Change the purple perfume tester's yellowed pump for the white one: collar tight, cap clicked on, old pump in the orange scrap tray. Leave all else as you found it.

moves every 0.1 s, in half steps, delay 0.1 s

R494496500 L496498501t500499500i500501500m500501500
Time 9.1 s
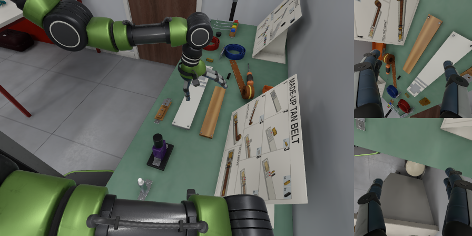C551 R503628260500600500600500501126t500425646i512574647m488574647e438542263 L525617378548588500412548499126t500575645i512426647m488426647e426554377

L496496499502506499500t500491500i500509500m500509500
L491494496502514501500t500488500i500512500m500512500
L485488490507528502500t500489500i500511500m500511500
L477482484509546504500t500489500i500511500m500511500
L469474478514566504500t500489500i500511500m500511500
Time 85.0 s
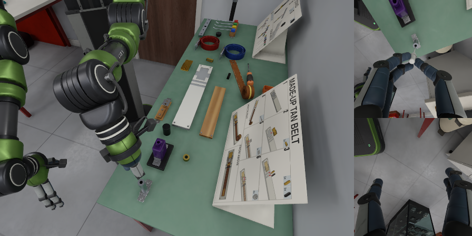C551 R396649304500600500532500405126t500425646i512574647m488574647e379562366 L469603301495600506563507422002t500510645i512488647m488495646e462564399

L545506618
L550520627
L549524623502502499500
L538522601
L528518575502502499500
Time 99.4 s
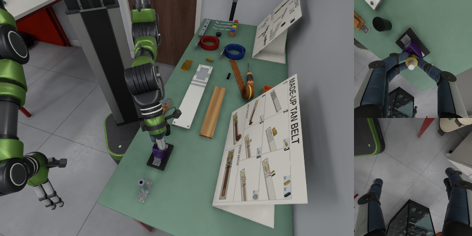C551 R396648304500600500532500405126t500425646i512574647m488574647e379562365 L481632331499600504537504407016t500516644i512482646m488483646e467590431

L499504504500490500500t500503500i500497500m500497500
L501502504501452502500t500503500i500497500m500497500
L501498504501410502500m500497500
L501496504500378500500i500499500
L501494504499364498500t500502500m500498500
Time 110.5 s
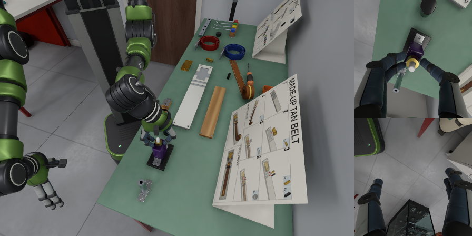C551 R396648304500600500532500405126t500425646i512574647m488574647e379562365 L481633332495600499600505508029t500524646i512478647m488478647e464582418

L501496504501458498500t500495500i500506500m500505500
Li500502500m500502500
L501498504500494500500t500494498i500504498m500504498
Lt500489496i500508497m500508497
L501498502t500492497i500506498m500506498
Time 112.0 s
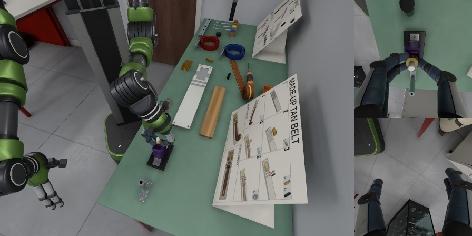C551 R396649304500600500532500405126t500425646i512574647m488574647e379562365 L482632332496600503586506450015t500517645i512484646m488485646e465587425

L499496502496604499500t500496499i500503499m500503499
L501498504496562501500t500501500i500499500m500499500
L501498502498526501500t500502500i500498500m500498500
L501498502501498502500t500503500i500497500m500497500
L501498504501454502500t500503500i500496500m500496500
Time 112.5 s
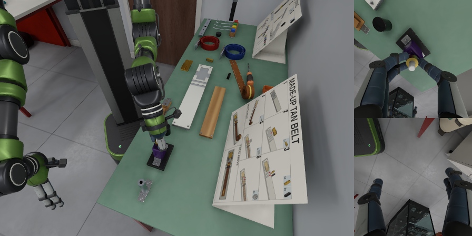C551 R396648304500600500532500405126t500425646i512574647m488574647e379562365 L481632332499600504537504407019t500519645i512482647m488483646e467590431

L501500504500410500500
L501498504500378500500t500502500m500497500
L501498502499364498500m500497500
L502498501499358498500t500502500i500499500
L502496501499356498500
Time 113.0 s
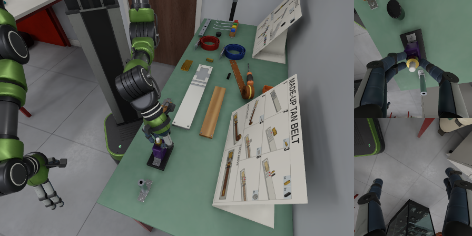C551 R396648304500600500532500405126t500425646i512574647m488574647e379562365 L481633332495600503581506442026t500522645i512479647m488479646e465588427

L502496501499356498500i500499500
L501496504501362498500t500496500i500504500m500504500
L501496504501398498500i500505500m500505500
L501496504501438498500t500496500i500505500
L501498504501476498500t500496500i500505500m500505500
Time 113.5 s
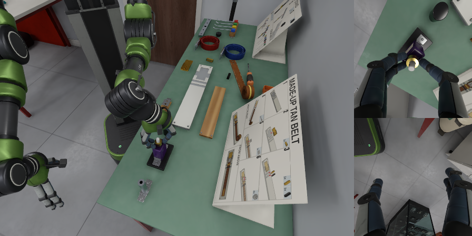C551 R396649304500600500532500405126t500425646i512574647m488574647e379562365 L481632332496600498593505536022t500520645i512481647m488481647e465579414

L501498504502502499500t500497499i500503499m500502499
L501498502500548500500t500490496i500508497m500507497
L501498502501590502500t500488495i500510496m500509497
L501498502500622500500t500488495i500510496
L500498500500636500500t500487495i500511496m500509497
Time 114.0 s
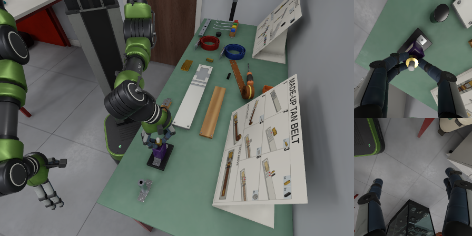C551 R396649304500600500532500405126t500425646i512574647m488574647e379562366 L482633332496600499597505523016t500517644i512484646m488484646e464580416

L500498500498642499500t500485494i500513495m500511496
L501498502498644499500t500484493i500514495m500512495
L499496502498644499500t500483493
L499496502498636499500t500487495i500510496m500509497
L501496502496602499500t500496499i500503499m500503499
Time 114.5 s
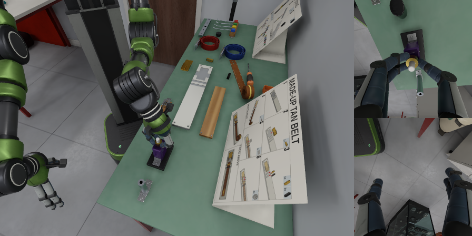C551 R396649304500600500532500405126t500425646i512574647m488574647e379562365 L481633332496600504574506433015t500517644i512485646m488485645e465588428

L501496502496562501500t500501500i500499500m500499500
L501496502496526501500t500502500i500498500m500498500
L501498502498498501500t500503500i500497500m500497500
L501500504500454500500i500497500m500497500
L501500504500410500500t500502500
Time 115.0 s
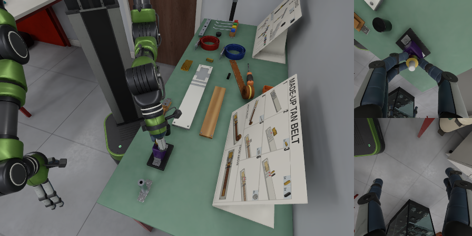C551 R396648304500600500532500405126t500425646i512574647m488574647e379562365 L481632332498600504540504408021t500520645i512482646m488482646e467590431

L501498504500378500500i500497500m500497500
L501496502500364500500t500501500
L502498501499358498500t500501500m500498500
L502496501499358498500t500502500i500499500m500498500
L501498502499356498500
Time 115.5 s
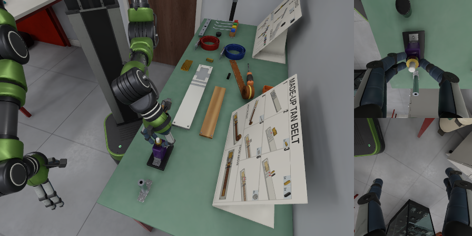C551 R396648304500600500532500405126t500425646i512574647m488574647e379562365 L481633332495600502591506459026t500522645i512479646m488479646e465586425

L501496504501364498500t500497501i500504501m500503501
L503496503501398498500t500497501
L503496503501438498500t500496500i500505500m500504500
L501498504501474498500t500495500i500505500m500505500
L501498504502502499500t500497499i500504499m500503499
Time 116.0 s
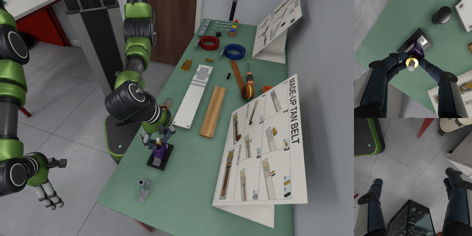C551 R396649304500600500532500405126t500425646i512574647m488574647e379562365 L482632332496600498592504539022t500520645i512482647m488481647e465579414

L501498502500548500500t500492497i500508497m500506498
L500498500500590500500t500487494i500512495m500510496
L500498500500622500500t500486494i500512495m500510496
L500496500500636500500i500512495m500510496
L500496500498642501500t500484494i500514495m500511496
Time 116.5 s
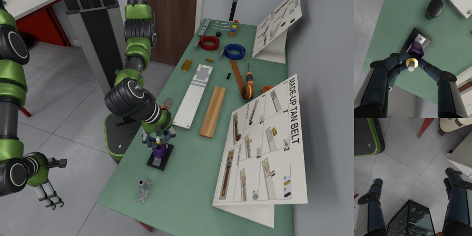C551 R396649304500600500532500405126t500425646i512574647m488574647e379562365 L482633332495600500600505505015t500517644i512484646m488485646e464582418

L499496502498644499500t500484493
L499496502498644499500
L499496502496636499500t500488495i500510496m500509497
L499496502496602501500t500496499i500503499m500503499
L501496502496562501500t500501500i500499500m500499500
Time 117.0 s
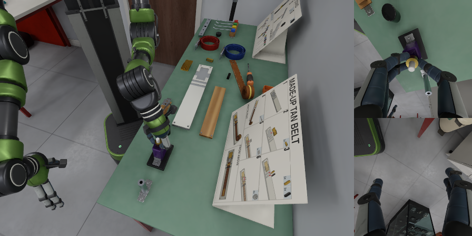C551 R396649304500600500532500405126t500425646i512574647m488574647e379562365 L481633332497600505560505420015t500517644i512485646m488485646e466589429

Lt500502500i500498500m500498500
Lt500503500i500497500m500496500
Li500497500
Lt500502500m500497500
Li500497500
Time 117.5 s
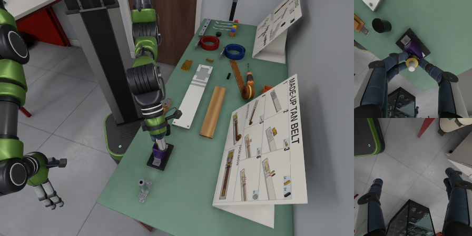C551 R396648304500600500532500405126t500425646i512574647m488574647e379562365 L481632332498600504536504407022t500520645i512481647m488481646e467590431

Lt500502500m500498500
L499500504500476500500i500498500
L499500504500434500500t500502501m500498501
L499498504500392500500
L501496502500368500500
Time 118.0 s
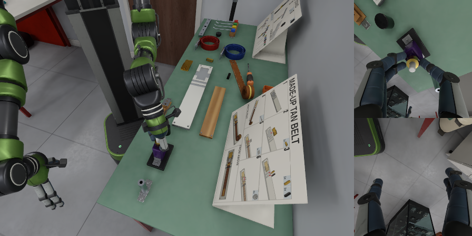C551 R396648304500600500532500405126t500425646i512574647m488574647e379562365 L481633332497600504553505415028t500523645i512478647m488478646e467590431

L502496501499358498500
L502498501499354498500
L502498501501354496500
L502496501501354498500
L503496503501376498500t500494500i500505500m500506500
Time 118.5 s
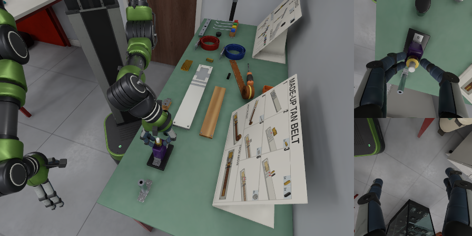C551 R396648304500600500532500405126t500425646i512574647m488574647e379562365 L481633332495600500600505497029t500524646i512478647m488477647e464584421

L501496504501416498500
Li500505500m500506500
L501496504500488500500i500501499m500502499
L501498502500524500500t500494497i500504498m500504498
L501498502500570500500t500488495i500509497m500509497
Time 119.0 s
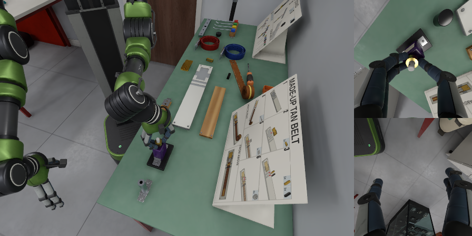C551 R396649304500600500532500405126t500425646i512574647m488574647e379562366 L482633332496600498592504540018t500518646i512482646m488483646e465578413

L500498500500608500500t500484493i500513496m500512496
L500498500500632500500t500483493i500514495m500513495
L501498502500640500500
L499498502498644499500
L499498502498644499500t500483493
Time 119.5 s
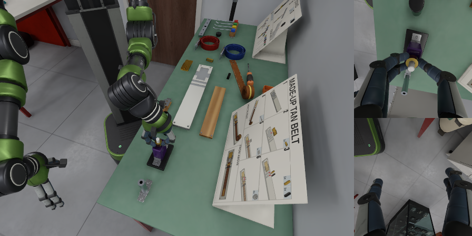C551 R396649304500600500532500405126t500425646i512574647m488574647e379562365 L482633332495600502594506467015t500517645i512484646m488485646e464584422

L499496502498644499500
L499496502496620499500t500491497i500506498m500506498
L501496502496582499500t500499500i500499500m500500501
Lt500502500i500498500m500498500
L501498504498514501500t500503500i500497500m500497500
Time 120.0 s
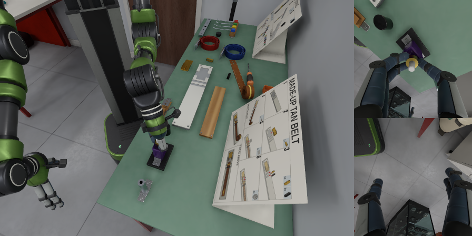C551 R396648304500600500532500405126t500425646i512574647m488574647e379562365 L481633332499600504540504409017t500518645i512483646m488484647e467590431

L501498504501476502500t500503499i500497499m500496499
L501500504501430502500t500503500i500497500
L501500502500392500500t500502500i500498500
L501498502500370500500m500498500
L501496502499360498500t500501501i500499501m500498501
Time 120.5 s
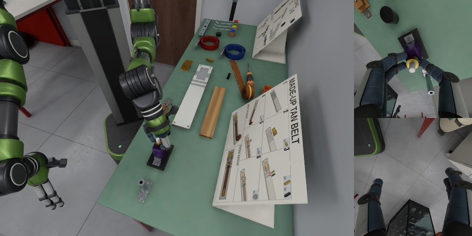C551 R396648304500600500532500405126t500425646i512574647m488574647e379562365 L481633332496600503575505435025t500522645i512480646m488480646e465588428

L502496501499358498500t500502501i500498501
L501496502499356496500m500498501
L503498503499356498500t500501500m500499500
L503496503501378498500t500494500i500505500m500505500
L503496503501418498500t500494500
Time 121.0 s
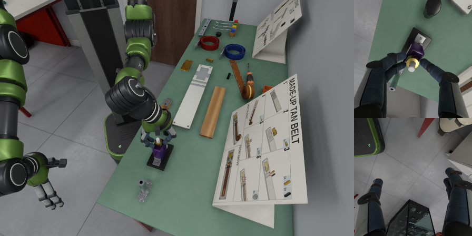C551 R396649304500600500532500405126t500425646i512574647m488574647e379562365 L481633332495600498596505526027t500523646i512478647m488478647e465580416

Li500505500m500505500
L501498504502488499500i500501500m500501500
L501498502500524500500t500493497i500505498m500505498
L501498502500570500500t500490496i500508497m500507497
L498500501500608500500t500493497i500506498m500505498
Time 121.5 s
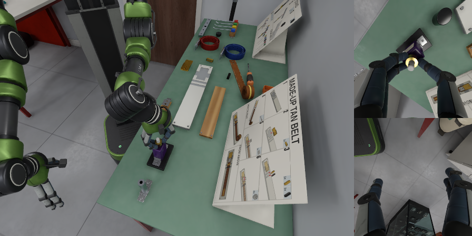C551 R396649304500600500532500405126t500425646i512574647m488574647e379562366 L482633332496600498593504536017t500517645i512482647m488483646e465578413

L499498502500632500500t500492497i500507498m500505499
L499498502500640500500t500490496i500509497m500506498
L499498502498644501500t500487495i500510496m500508497
L499498502498644499500t500486494i500511496m500509497
L499498502498644499500t500484493i500511496m500510496
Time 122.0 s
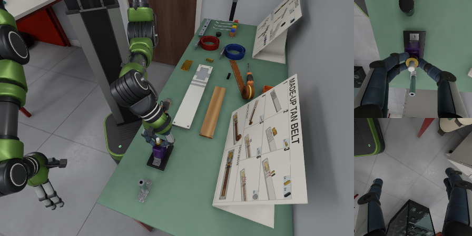C551 R396649304500600500532500405126t500425646i512574647m488574647e379562365 L482633332495600503586506449015t500517645i512484646m488485646e465586424

L499498502496622499500t500492497i500506498m500505498
L501496502496582499500t500500501i500499500m500499500
Lt500502500i500498500m500498500
L501498504498514501500t500503500i500497500m500497500
L501498504500476500500t500504499i500496500m500496500
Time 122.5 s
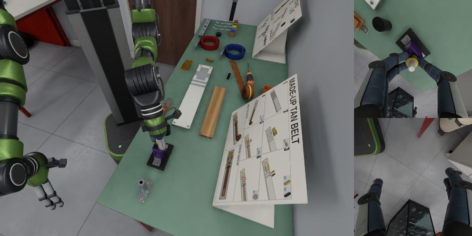C551 R396648304500600500532500405126t500425646i512574647m488574647e379562366 L481633332499600504538504407019t500519645i512482646m488483646e467590431

L501500504501432502500i500497500
L501500502500392500500t500502500
L501498502500370500500t500502500i500499500m500498500
L501496502499360498500i500499500
L502496501499356498500t500501501m500498501
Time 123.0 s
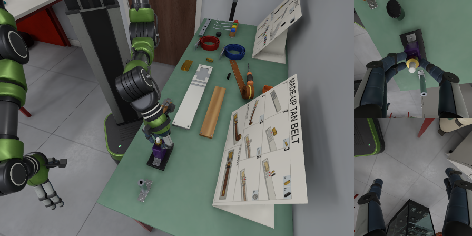C551 R396648304500600500532500405126t500425646i512574647m488574647e379562365 L481633332495600503581506442026t500523645i512479646m488479646e465588428

L501496502499356498500
L503496503499356498500i500499500
L503496503501380498500t500495500i500504500m500505500
L503498503501418498500t500494500
L501498504501456498500m500506500
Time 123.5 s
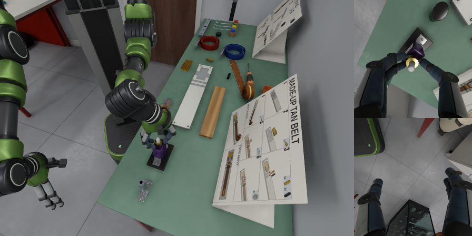C551 R396649304500600500532500405126t500425646i512574647m488574647e379562365 L482633332495600498595505532025t500521646i512479646m488479647e465580416

Lt500496500i500504500m500505500
Lt500497499i500501500m500502499
Lt500490496i500507498m500507497
Lt500484493i500511496m500511495
Li500511496
L501496502500508500500t500485494i500512496m500512496
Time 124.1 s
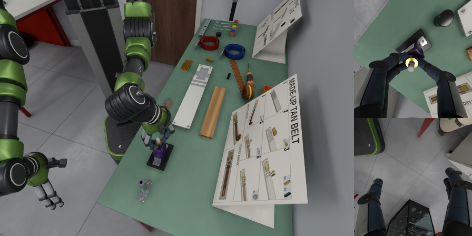C551 R396649304500600500532500405126t500425646i512574647m488574647e379562365 L482633332497600498590504544015t500516645i512483646m488484646e465578413

L501496502500546500500t500484494
L500496500500590500500t500484493i500513495
L498498501500624500500
L498498501500638500500
L498498501498644501500t500485494i500511496
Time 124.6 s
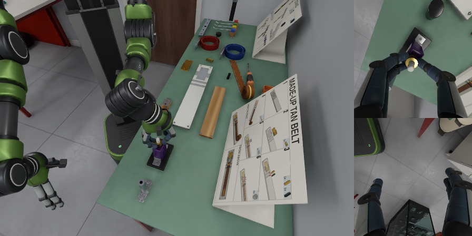C551 R396649304500600500532500405126t500425646i512574647m488574647e379562365 L482633332495600500600505507015t500516645i512483646m488484646e464582418

L499496502498646499500
L499496502498646499500
L499496502498640499500t500489496i500508497m500508497
L499496502498604499500t500496499i500503499m500503499
L499496504496562501500t500501500i500499500m500499500
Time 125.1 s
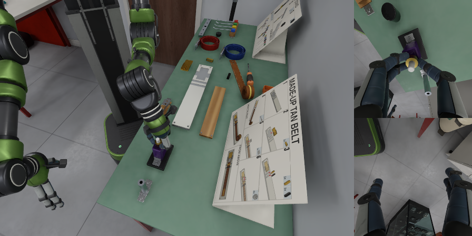C551 R396649304500600500532500405126t500425646i512574647m488574647e379562365 L481633332497600505560505420015t500516645i512484646m488485646e466589429

L501498504496526501500t500502500i500498500m500498500
L501498504498498501500t500503500i500497500m500497500
L501500504500454500500t500503499i500496500m500496500
L501500504501410502500i500497500
L501500502500378500500i500499500
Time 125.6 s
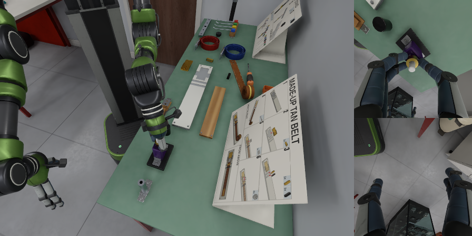C551 R396648304500600500532500405126t500425646i512574647m488574647e379562365 L482633332498600504543504410022t500520645i512480646m488481646e467590431

L501498502500364500500t500501500i500499500m500498500
L501496502499358498500t500502501
L502496501499356498500
L502496501499356496500i500499500m500499500
L503496503501364498500t500496500i500503500m500504500
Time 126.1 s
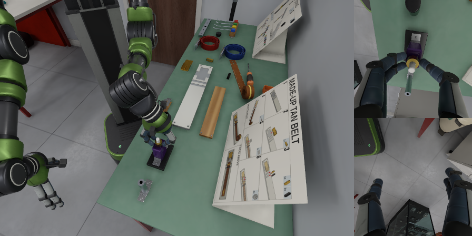C551 R396648304500600500532500405126t500425646i512574647m488574647e379562365 L481633332494600501597506478027t500523645i512479646m488478646e464585422

L501496504501398498500t500495500i500504500
L501496504501438498500t500495500m500505500
L501498504502476499500t500501500i500504500m500505500
L501498504500502500500t500502500i500504500
L501498502500546500500t500493498i500504499m500504499
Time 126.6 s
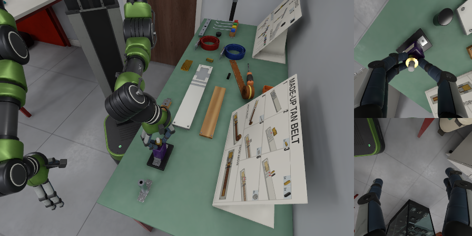C551 R396649304500600500532500405126t500425646i512574647m488574647e379562365 L482633332496600498591504542020t500519646i512482646m488483647e465578413

L501498502500590500500t500484494i500509496m500509496
L501500502500622500500t500479491i500513494m500513494
L501498502500638500500t500482492i500513495
L501498502499642498500i500513495m500513495
L499496502498644499500t500483493
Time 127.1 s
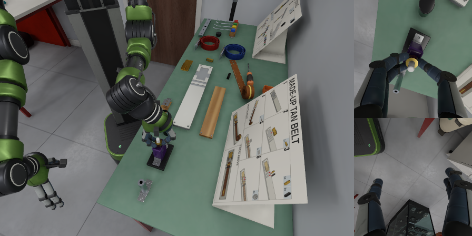C551 R396649304500600500532500405126t500425646i512574647m488574647e379562365 L482633332495600501599505487015t500516644i512484645m488485646e464584421

L499496502498644499500
L499496502498638499500t500487495i500510497m500510497
L499496502496604499500t500495498i500503499m500503499
L501496502496562501500t500501500i500499500m500499500
L501498504498526501500t500502500i500498500m500498500
